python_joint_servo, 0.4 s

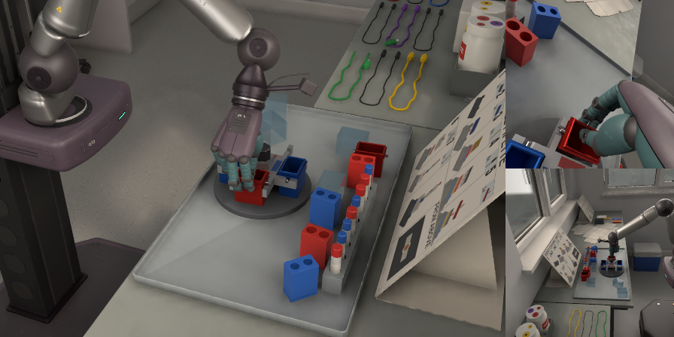R joints -14 29 -16 98 -29 58 109, 525 -87 73, 2 8 -100, -4 -100 -8, 0, tips 14 40 124, 23 53 125, 6 54 125, -10 43 56, -22 41 51. Torso joints 549. Base. Camera 882 -968 778, -30 76 -58, 93 36 -1
arm.servo_j([-0.238, 0.504, -0.283, 1.704, -0.513, 1.016, 1.898])
arm.gripper.move(0.000)
arm.move_thumb(0.014, 0.040, 0.124)
arm.move_index(0.023, 0.053, 0.125)
arm.move_middle(0.006, 0.054, 0.125)
arm.move_ring(-0.010, 0.043, 0.056)
arm.move_little(-0.022, 0.041, 0.051)
torso.move(0.549)
base.move(0.000, 0.000, 0.000)

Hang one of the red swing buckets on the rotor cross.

arm.servo_j([-0.237, 0.515, -0.284, 1.709, -0.514, 1.001, 1.904])
arm.move_thumb(0.016, 0.054, 0.119)
arm.move_index(0.022, 0.046, 0.123)
arm.move_middle(0.005, 0.048, 0.122)
arm.move_little(-0.021, 0.041, 0.051)
